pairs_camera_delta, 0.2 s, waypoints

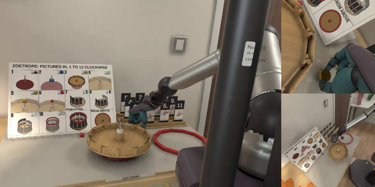R -16 153 1055, -8 96 26, -84 -20 50, 10, tips 15 28 124, 15 63 125, 7 44 65, -10 41 57, -21 41 52. Base. Camera 460, 8 -96 -26

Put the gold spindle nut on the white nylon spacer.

position x=-6 y=-66 z=-50 rotation rx=+0.7 ry=-9.3 rz=-2.6 grip=-10 thumb thumb_x=+1 thumb_y=+14 thumb_z=-4 index index_x=+2 index_y=-12 index_z=-4 middle middle_x=+0 middle_y=+1 middle_z=-2 ring ring_x=-1 ring_y=+2 ring_z=-2 little little_x=+0 little_y=+0 little_z=-1 | base forward=+1 left=+1 turn_left=+0.0
